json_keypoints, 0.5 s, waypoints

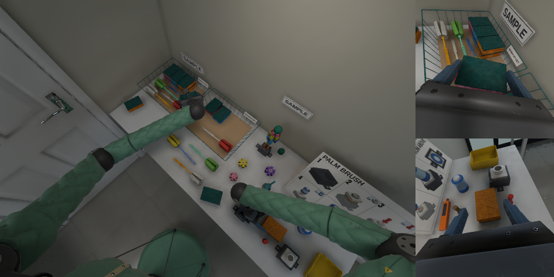R 516 -364 84, -20 -80 -56, -97 24 0, 80. L 943 261 141, 61 57 -55, 69 -73 0, 101. Base. Camera 399 -142 1040, 36 20 -91, 43 -90 -3
{"right": {"points": [540.0, -267.3, 151.6, 565.0, -375.7, 84.4, 468.0, -351.9, 84.1]}, "left": {"points": [870.0, 191.8, 206.5, 984.4, 216.9, 140.8, 901.6, 304.6, 140.8]}, "base": [0.0, 0.0, 0.000]}

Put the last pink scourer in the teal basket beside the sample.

{"right": {"points": [540.0, -267.6, 152.2, 564.9, -375.6, 84.4, 467.9, -351.7, 84.2]}, "left": {"points": [947.2, 72.0, 195.8, 1039.0, 140.8, 130.2, 938.1, 186.5, 130.5]}, "base": [0.0, 0.0, -0.001]}
